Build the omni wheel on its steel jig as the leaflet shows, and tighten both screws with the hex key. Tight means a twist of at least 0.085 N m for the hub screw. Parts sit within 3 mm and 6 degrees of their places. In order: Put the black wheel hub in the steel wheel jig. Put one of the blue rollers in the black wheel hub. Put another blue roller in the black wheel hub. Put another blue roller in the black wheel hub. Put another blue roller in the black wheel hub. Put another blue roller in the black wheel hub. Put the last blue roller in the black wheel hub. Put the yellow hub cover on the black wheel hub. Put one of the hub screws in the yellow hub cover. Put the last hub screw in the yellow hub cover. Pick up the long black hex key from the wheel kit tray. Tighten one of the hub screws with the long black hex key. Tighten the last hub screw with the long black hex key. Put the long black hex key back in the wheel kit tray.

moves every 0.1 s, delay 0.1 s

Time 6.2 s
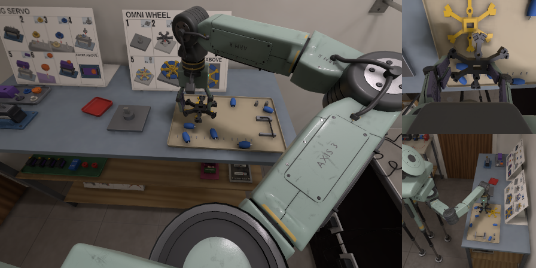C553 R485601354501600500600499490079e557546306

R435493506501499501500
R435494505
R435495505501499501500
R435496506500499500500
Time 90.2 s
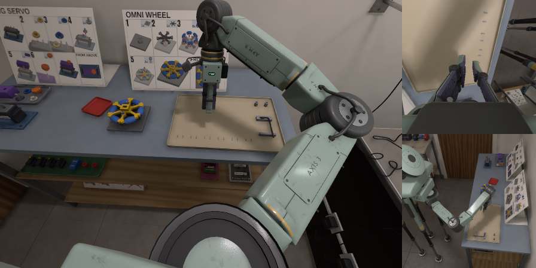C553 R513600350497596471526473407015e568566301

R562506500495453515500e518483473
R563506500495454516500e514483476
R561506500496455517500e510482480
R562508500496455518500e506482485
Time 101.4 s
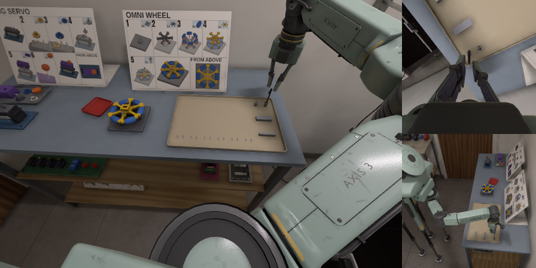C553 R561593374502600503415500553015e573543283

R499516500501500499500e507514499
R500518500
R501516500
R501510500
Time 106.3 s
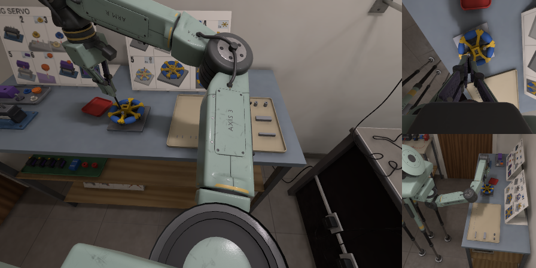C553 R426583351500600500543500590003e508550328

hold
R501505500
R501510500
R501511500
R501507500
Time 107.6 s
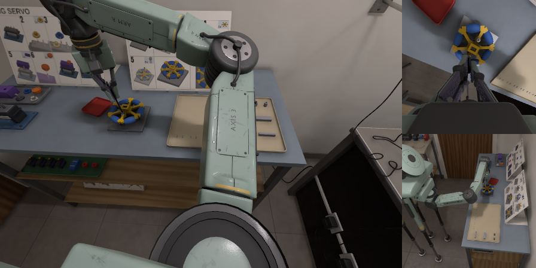C553 R427587352500600500598500520003e512547326

R503500500500560500500
R503500499500561499500
R503500498500561500500
R502500498500561500500e503494497
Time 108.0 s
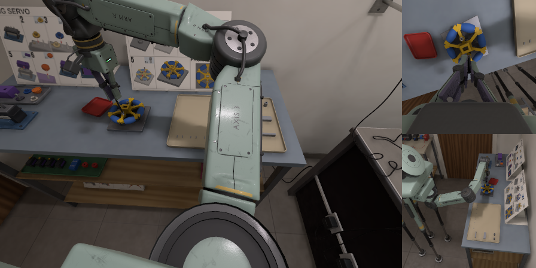C553 R429587352500600500571500430003e514541324

R501500498500562500500
R501500497500561499500e500500500
R500500497500560500500e501501501
R500500497500561500500e501500500
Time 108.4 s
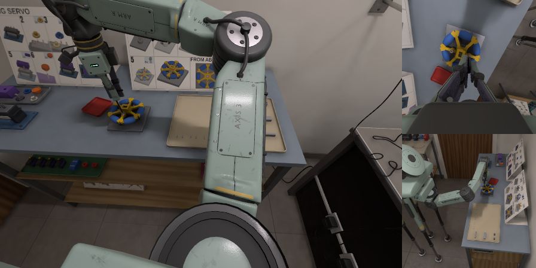C553 R429587351500600500502500400003e514540323

R499500498500562500500e500500500
R499500498500560500500
R498500498500561500500e498501501
R498500498500562500500e498500500
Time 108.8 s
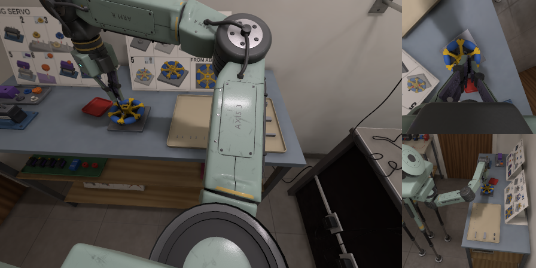C553 R429588350500600500418500443003e514540323

R497500499500561500500e497504502
R497500500500561500500e497499500
R497500500500562500500e496500501
R497500501500561500500e497500501
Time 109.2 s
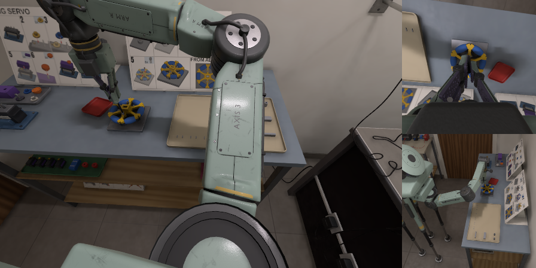C553 R428588349500600500401500517003e513540323

R498500502500561500500e496498500
R498500502500558500500e497502501
R499500501500538500500
hold
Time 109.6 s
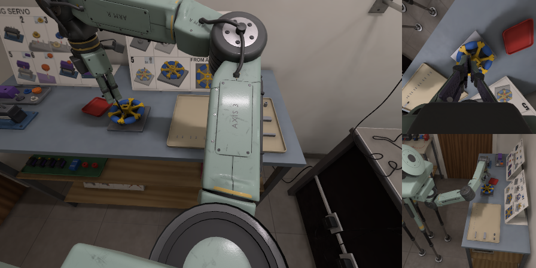C553 R427587350500600500448500586003e512540324

hold
R500500500500500500500
R500500500500499500500
R500500499500492500500
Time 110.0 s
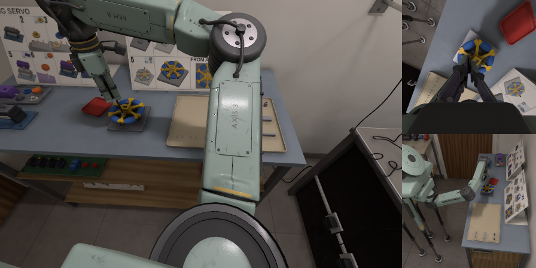C553 R427587350500600500450500586003e512540324

R500499499500485500500
R500496499500488500500
R500493500
R500494500500499500500
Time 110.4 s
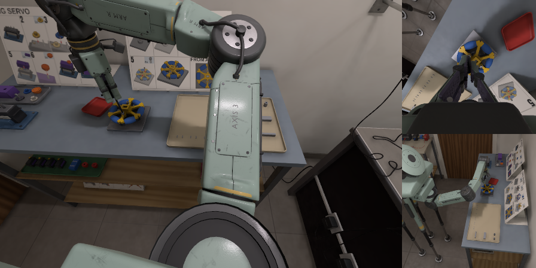C553 R427586350500600500438500578003e512541324

hold
hold
R501500499500476500500e500509504
R502500499500452500500
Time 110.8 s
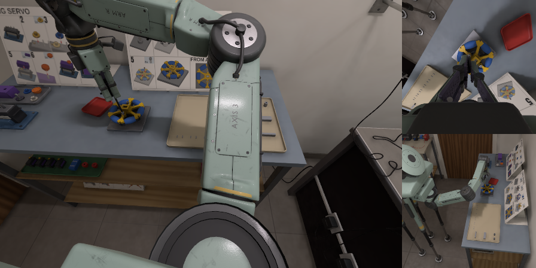C553 R427585349500600500428500570003e512542324

R503501499500441500500
R503501499500440499500
R503500500500440500500
R503500500500439500500
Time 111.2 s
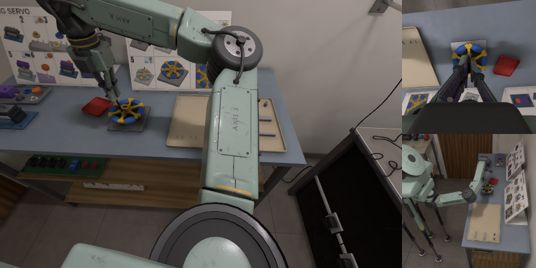C553 R428586349500600500402500481003e512547327

R503500501500441500500e502501500
R502500502500441500500
R502500502500439500500e501500500
R501501502500439500500e502498499
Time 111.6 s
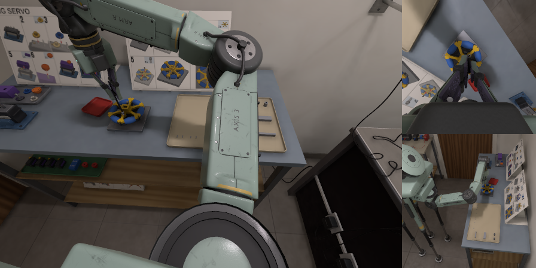C553 R429586350500600500442500419003e513549327

R501500503500441500500
R500499503500439500500e500500500
R500500503500439500500e499498500
R499500503500440500500
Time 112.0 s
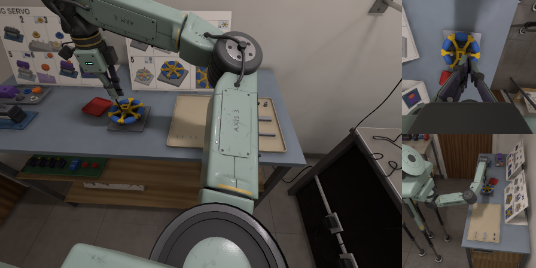C553 R429586351500600500534500406003e513548327

R499500502500440500500e498503501
R498501502500440500500e499497499
R498500501500440500500
R497500501500439500500e496504502
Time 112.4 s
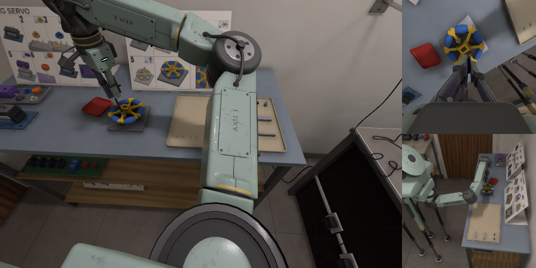C553 R428586352500600500594500465003e512549327

R497501501500440500500e497499500
R497500500500440500500
R498499499500440500500e498499500
R498500499500440500500e499496499
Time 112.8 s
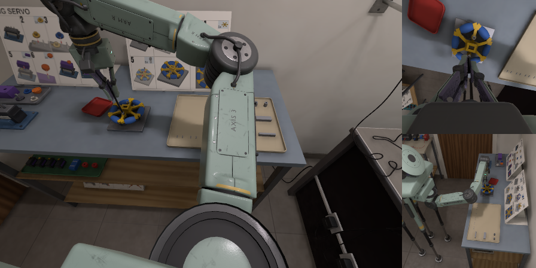C553 R427586352500600500587500549003e511549327

R498500498500439500500
R498500498500445500500
R499500499500464500500
R499500500500485500500
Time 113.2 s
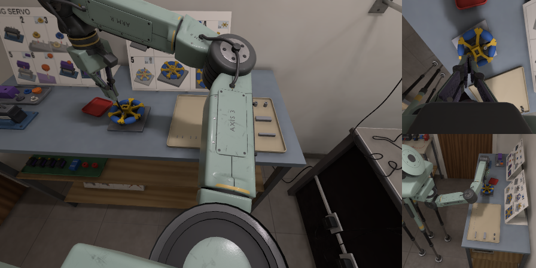C553 R427586351500600500542500591003e510551328

R500500500
hold
hold
R500502500500502500500
R500503500500503500500
